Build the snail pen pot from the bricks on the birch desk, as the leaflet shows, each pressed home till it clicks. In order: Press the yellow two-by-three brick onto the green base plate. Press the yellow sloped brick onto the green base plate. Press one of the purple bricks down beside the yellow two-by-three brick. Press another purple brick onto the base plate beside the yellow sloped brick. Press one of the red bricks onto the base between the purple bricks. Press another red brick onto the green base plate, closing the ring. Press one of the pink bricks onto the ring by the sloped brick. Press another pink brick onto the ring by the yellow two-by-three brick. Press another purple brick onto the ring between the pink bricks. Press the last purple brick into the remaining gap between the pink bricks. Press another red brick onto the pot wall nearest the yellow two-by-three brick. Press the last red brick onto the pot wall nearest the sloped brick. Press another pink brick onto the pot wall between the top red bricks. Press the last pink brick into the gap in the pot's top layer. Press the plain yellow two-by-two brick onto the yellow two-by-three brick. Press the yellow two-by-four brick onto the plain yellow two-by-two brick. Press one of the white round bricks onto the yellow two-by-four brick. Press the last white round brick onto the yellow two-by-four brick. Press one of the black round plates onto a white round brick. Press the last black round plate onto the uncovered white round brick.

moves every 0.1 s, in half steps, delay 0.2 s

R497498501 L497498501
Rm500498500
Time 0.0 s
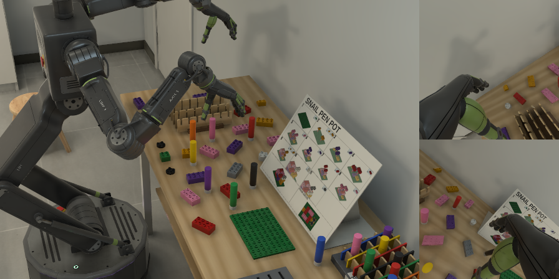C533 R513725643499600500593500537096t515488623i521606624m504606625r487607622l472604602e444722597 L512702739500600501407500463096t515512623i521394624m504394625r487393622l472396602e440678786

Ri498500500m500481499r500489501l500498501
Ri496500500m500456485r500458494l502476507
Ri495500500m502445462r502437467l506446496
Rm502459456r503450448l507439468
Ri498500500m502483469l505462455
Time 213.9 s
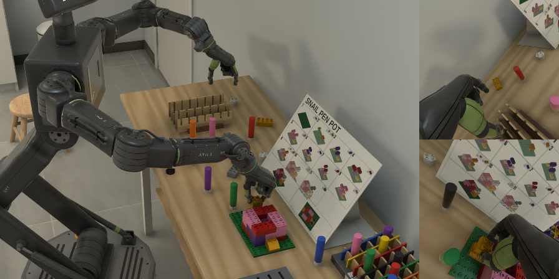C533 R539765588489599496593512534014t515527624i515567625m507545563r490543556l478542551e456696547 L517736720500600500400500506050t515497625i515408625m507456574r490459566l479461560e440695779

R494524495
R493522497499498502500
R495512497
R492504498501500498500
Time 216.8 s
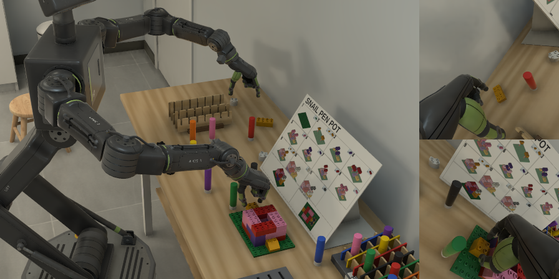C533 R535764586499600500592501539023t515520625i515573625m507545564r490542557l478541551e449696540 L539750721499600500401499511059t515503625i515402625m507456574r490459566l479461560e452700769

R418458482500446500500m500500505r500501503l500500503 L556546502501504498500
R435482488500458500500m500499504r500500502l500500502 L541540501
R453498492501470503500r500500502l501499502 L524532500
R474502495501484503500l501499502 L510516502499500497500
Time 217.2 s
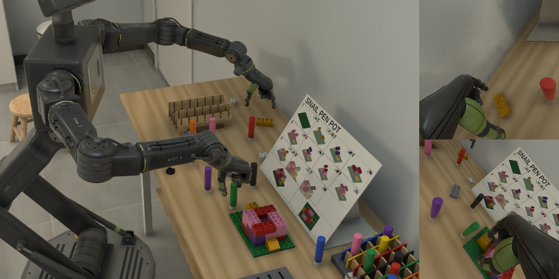C533 R518751582501600499571500571027t515518625i515576625m507544572r490541563l478540557e435693530 L554761721499600500401499514059t515503625i515402625m507456574r490459566l479461560e461706759

Rr500499501
R497498501
hold
hold
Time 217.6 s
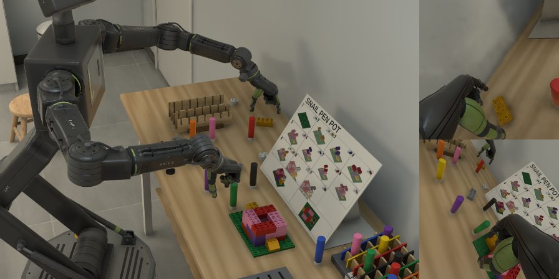C533 R512750581500600500560500580026t515518625i515576625m507543574r490541565l479539559e431694528 L557766721500600500401500515059t515503625i515402625m507456574r490459566l479461560e463708755

hold
hold
R498498504
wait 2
L498498499
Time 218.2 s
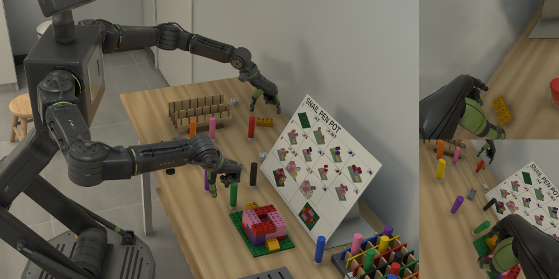C533 R512751581500600500561500580026t515518625i515576625m507543574r490540566l479539559e431694529 L557766721500600500401500515059t515503625i515402625m507456574r490459566l479461560e463708755

R498498499
L498512499t500496500i500505500
L499536497500502500500
L499548497i500504500
L499542497t500497500i500504500
L498528499t500497500i500504500
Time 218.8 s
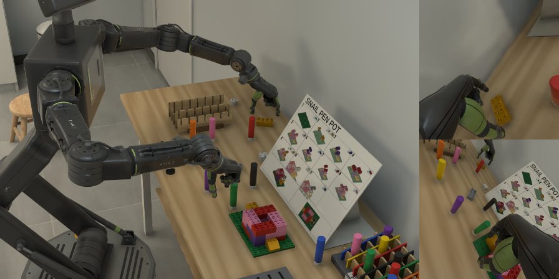C533 R512751581500600500561500580026t515518625i515576625m507543574r490540566l479539559e431694529 L557770720500600500401500516054t515500625i515407626m507456574r490459566l479461560e463710754

Lt500497500i500504500
Lt500497500i500504500
Lt500497500i500504500
Lt500497500i500504500
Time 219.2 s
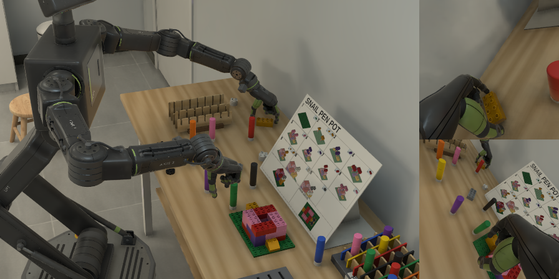C533 R512751581500600500561500580026t515518625i515576625m507543574r490540566l479539559e431694529 L558777720500600500401500516048t515497625i515411626m507456574r490459566l479461560e464713753

Lt500497500i500504500
Lt500497500i500505500
Lt500497500
Lt500497500i500504500
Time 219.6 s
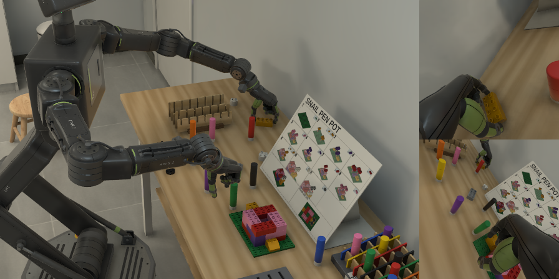C533 R512751581500600500561500580026t515518625i515576625m507543574r490540566l479539559e431694529 L558776720500600500401500516042t515494625i515417626m507456574r490459566l479461560e464713753

L497496501t500487500i501513499m500500497r500500497l500500498
Lt501478498i502522497
Lt501475497i502524496m500500497r500500497l501500497
Lt501474496i502525495m500500497r500500497
Lm500500497r500500497l501500498
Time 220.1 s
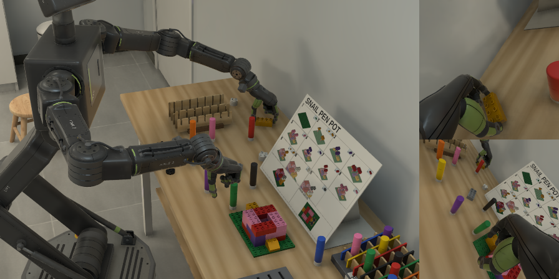C533 R512751581500600500561500580026t515518625i515576625m507543574r490540566l479539559e431694529 L557776720500600500401500516039t515492625i515419626m507456571r490459564l479461558e464713753

Lm500500497r500500497l500500498
L497484497m500500497r500500497l500500498
L495460491e504478506
R497498501 L490436478m500500497r500499497l500499498
L484420458
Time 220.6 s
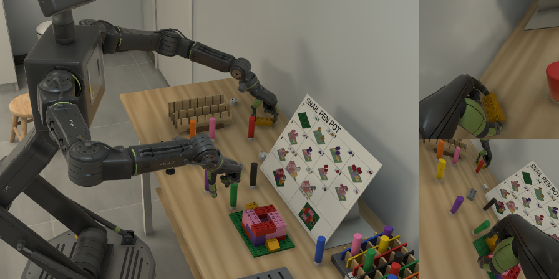C533 R512751581500600500561500580026t515518625i515576625m507543574r490540566l479539559e431694529 L557775720500600500401500516039t515491624i514419625m507456568r490460560l479460555e464712753

L479414440m500500497r500499498l500499498
L477412435
L477420430m500499498r499499499l500499498
L474428422e521466479
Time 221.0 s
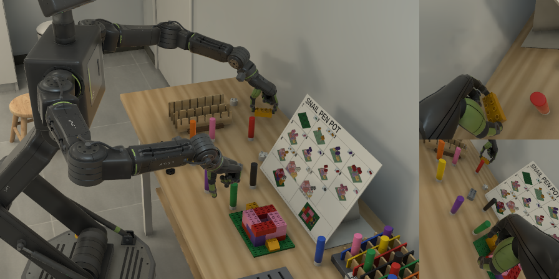C533 R512751581500600500561500580026t515518625i515576625m507543574r490540566l479539559e431694529 L555759711501600500401501516039t515491624i514419625m507456564r490459558l479459553e464705755

L471442414
L468456406r500499499
L467468408
L471474419502502501500
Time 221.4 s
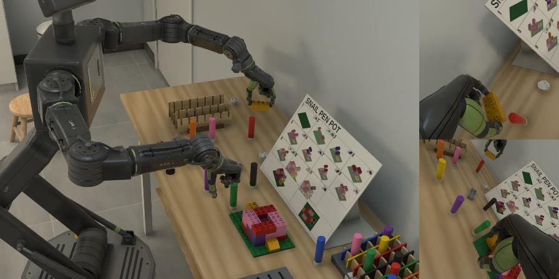C533 R512751581500600500561500580026t515518625i515576625m507543574r490540566l479539559e431694529 L549744694501600500401500516039t515491624i514419625m507455563r490458557l478458551e468699751

L476476432
L481482450
L487490470
L492494488
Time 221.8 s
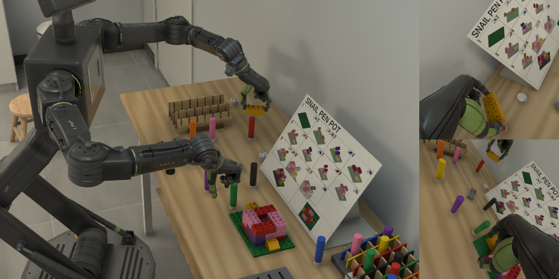C533 R512751581500600500561500580026t515518625i515576625m507543574r490540566l479539559e431694529 L543738676500600501401500516039t515491624i514419625m507455563r490457556l478458551e473697742

Le501494498
hold
hold
B500497500
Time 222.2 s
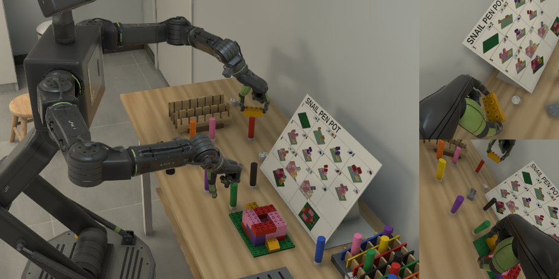C533 R512751581500600500561500580026t515518625i515576625m507543574r490540566l479539559e431694529 L542737671500600501401500516039t515491624i514419625m507455563r490457556l478458551e474696740

B502489500
B503477500
B505466499
B506456499
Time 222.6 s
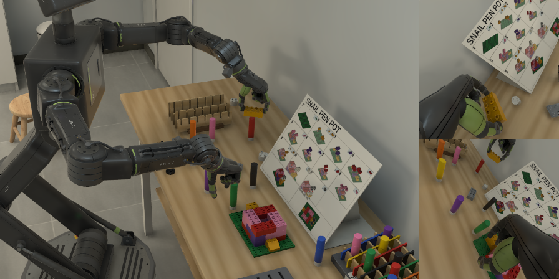C533 R512750580500600499561501580026t515518625i515576625m507543574r490540566l479539559e431694527 L542737670500600500401500516039t515491624i514419625m507455563r490457556l478458551e474696738

B507450499
B507447500
L498498504 B508446499
B508448499
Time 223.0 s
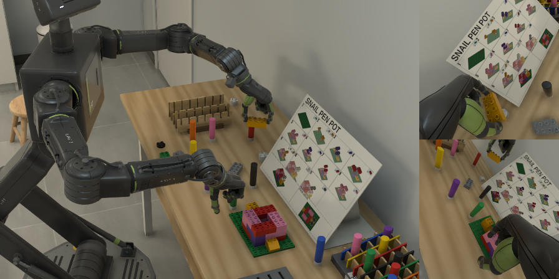C533 R514751560500600500561500579026t515518625i515576625m507543574r490540566l479539559e433694508 L544737651500600501401500517039t515491624i514419625m507455563r490457556l478458551e476696719

B507453500
B505462500
B504471500
B502483500
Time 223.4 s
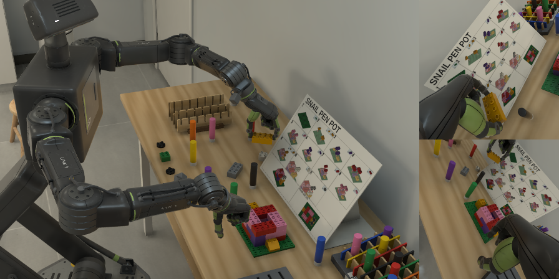C533 R516751537500600500561500579026t515518625i515576625m507543574r490540566l479539559e435694486 L547737627500600501401500517039t515491624i514419625m507455563r490457556l478458551e479696697

hold
hold
hold
hold
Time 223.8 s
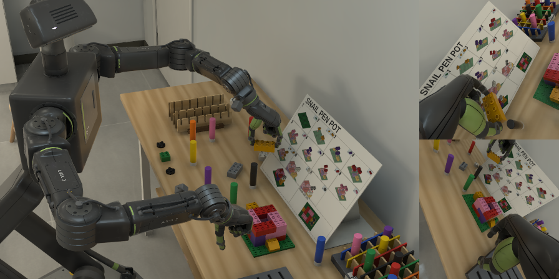C533 R517751528500600500561500579026t515518625i515576625m507543574r490540566l479539559e436693477 L547737619500600501401500517039t515491624i514419625m507455563r490457556l478458551e479696689

L499496493500500500500
hold
L497498501
hold
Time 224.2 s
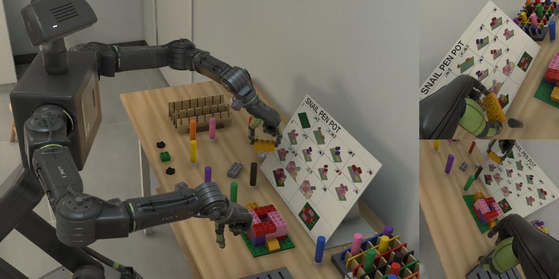C533 R517751529500600500561500579026t515518625i515576625m507543574r490540566l479539559e436694477 L547737620500600500401500517039t515491624i514419625m507455563r490457556l478458551e480696688

hold
hold
L494506484503494499500
L487518466503486499500
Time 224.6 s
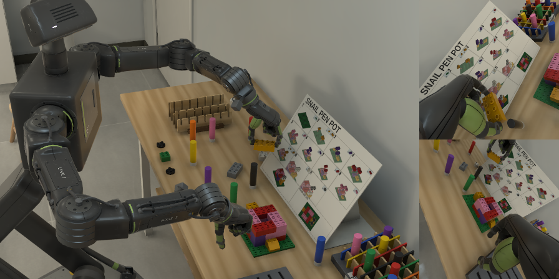C533 R516751529500600500561500579026t515518625i515576625m507543574r490540566l479539559e436694477 L547737620500600500401500517039t515491624i514419625m507455563r490457556l478458551e480696688

L482528448504478500500t500475497i504525495
L480534438507472499500
L479538431507470499500
L477538430506470501500
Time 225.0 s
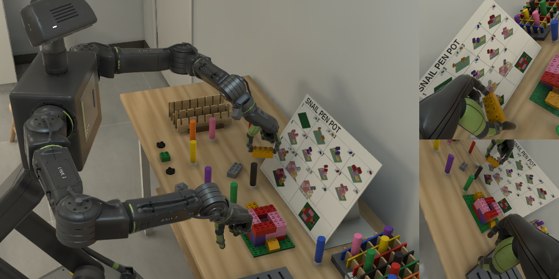C533 R516751529500600500561500579026t515518625i515576625m507543574r490540566l479539559e436694477 L545741613500600502400500507039t515492624i515419625m507455563r490457556l478458551e482697681

L478538433506470501500e507512402
L477540435508470502500t503474497e501510397
L480538442506474501500
L482536448506478501500
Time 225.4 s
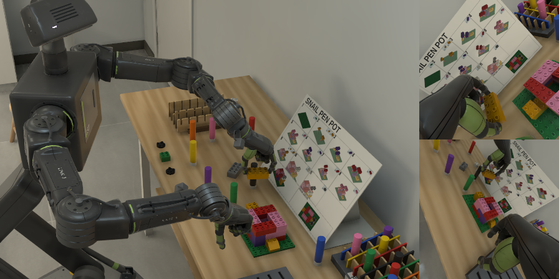C533 R516751529500600500561500579026t515518625i515576625m507543574r490540566l479539559e436693477 L541750597499600507401500484039t513492624i516419625m507455563r490457556l478458551e485701661

L487530466504484500500
L491526481502492501500
L496516494500496500500
Lt504474497i501525495
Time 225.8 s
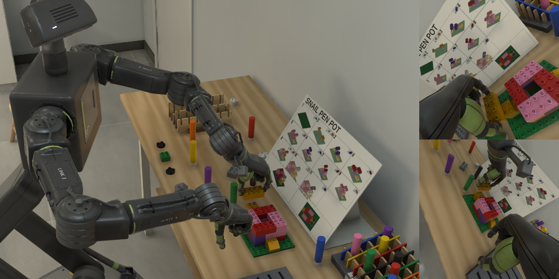C533 R516751529500600500561500579026t515518625i515576625m507543574r490540566l479539559e436694477 L537758586496599511405500467039t514492624i516419625m507455563r490457556l478458551e483704644

hold
hold
L503498495499498497500
L508502488
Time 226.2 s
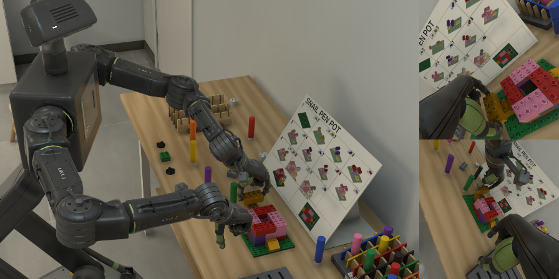C533 R516751529500600500561500579026t515518625i515576625m507543574r490540566l479539559e436694477 L537760585496599512406500466039t516492624i515419625m507455563r490457556l478458551e482706641

L504508491499498497500
L500514500
L498514504
L498510504
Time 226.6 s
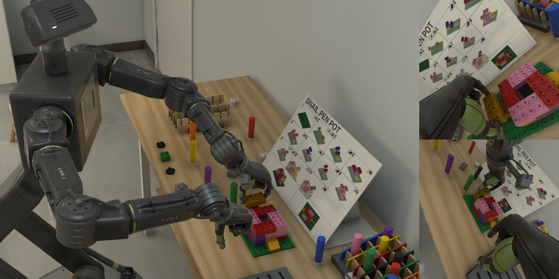C533 R516751529500600500561500579026t515518625i515576625m507543574r490540566l479539559e436694477 L538761583497599511407501464039t516492624i515420625m507455563r490457556l478458551e481706638

L497504507498500499500
L494502513495500497500
L494502513486500496500
L495502511479500493500t500474497
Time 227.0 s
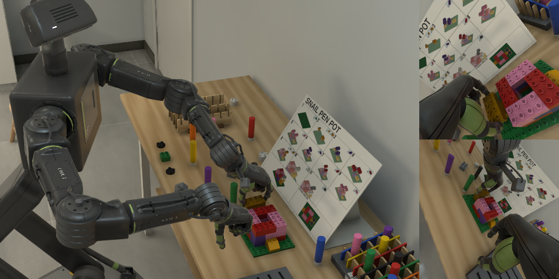C533 R516751529500600500561500579026t515518625i515576625m507543574r490540566l479539559e436694477 L538764583498599510407502464039t516492624i515420625m507455563r490457556l478458551e481708639

L497502505485500495500
L497504501
L498510499
L497516501
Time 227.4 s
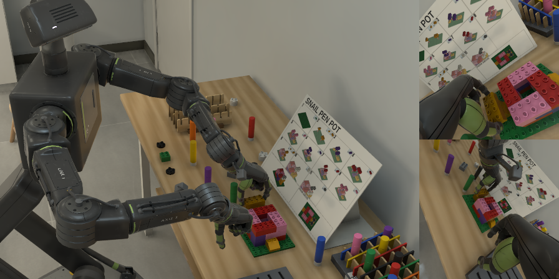C533 R516751529500600500561500579026t515518625i515576625m507543574r490540566l479539559e436694477 L538764584502600499407501464039t515492624i515420625m507455563r490457556l478458551e482710647

L497520503
L498520504
L498518504
L497516503
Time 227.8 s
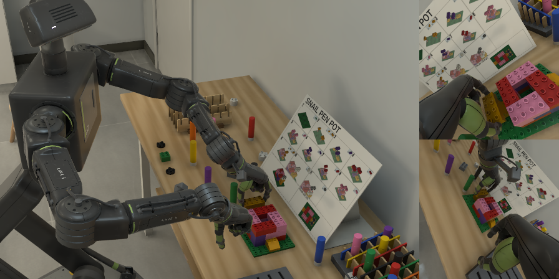C533 R516751529500600500561500579026t515518625i515576625m507543574r490540566l479539559e436694477 L538765584502600499407501464039t514492624i515420625m507455563r490457556l478458551e482711647

L497508503
L497502503
L497500503
Lt504474497i502524496
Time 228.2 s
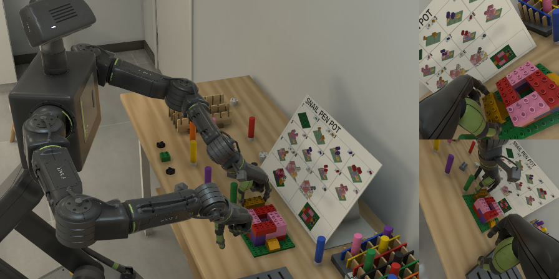C533 R516751529500600500561500579026t515518625i515576625m507543574r490540566l479539559e436694477 L538765584501600499407501464039t514492624i515420625m507455563r490457556l478458551e482711647

hold
hold
L498498504t503480498i502518497e501492498
L498496504500500500500t501493500i501506500
L499494502t500501500i500499500
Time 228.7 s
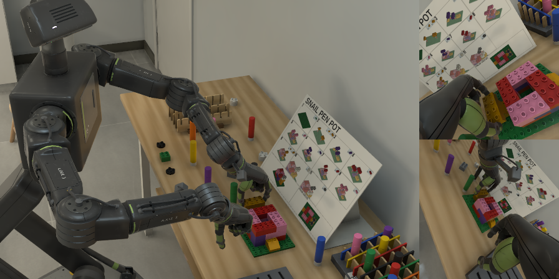C533 R516751529500600500561500579026t515518625i515576625m507543574r490540566l479539559e436694477 L538765584502600499407501464039t514492624i515419625m507455563r490457556l478458551e482710647

L498488504t500503500i500497500
L497466512t500505500i500495500
L497442525500496500500t500507500i500490500m500501505r500500503l500501504
L496430557500490500500t500503500i500492500m500501506r500501504l500501503
